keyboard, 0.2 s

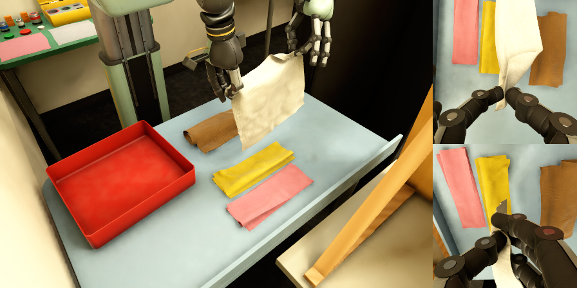R 25 421 604, 13 99 2, -57 5 82, 0, tips 0 -7 145, 23 -4 145, 0 8 149, -23 -4 145. L 204 377 733, -31 92 -23, -58 1 81, 0, tips 0 10 144, 23 -78 146, 0 -7 147, -23 -77 145. Base. Camera 714, -1 70 71, 100 2 0

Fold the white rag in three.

R> a5 r4 s1 k2 q1 j4 L> a2 f21 w4 k1 q1 j2
